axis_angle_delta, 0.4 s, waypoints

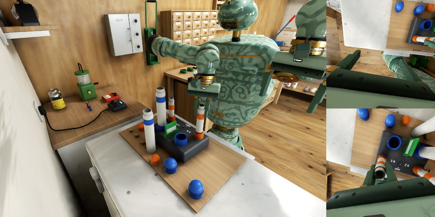R 447 41 187, 16 6 -99, 34 -94 0, 27. L 423 279 310, 9 -3 -100, -27 -96 1, 110. Camera 940 298 516, -64 -59 -49, -67 74 -4

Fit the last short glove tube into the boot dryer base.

right position: 0.0 0.0 -1.2; rotation: 0.13 -0.51 -0.85 0.3; gripper: 0.0
left position: 0.0 0.0 0.0; rotation: 0.14 0.12 0.98 0.5
